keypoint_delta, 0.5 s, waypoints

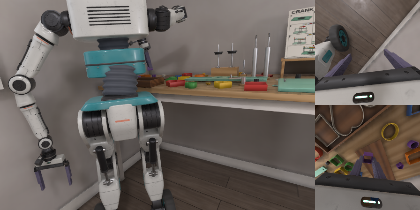R -61 59 1335, 22 97 6, -25 -1 97, 35. L -597 628 807, 0 100 0, -98 0 -20, 128. Base. Camera 988, -2 26 97, 100 7 0

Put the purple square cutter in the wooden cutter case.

R504502372469499473527501462 L500500500 B500500500
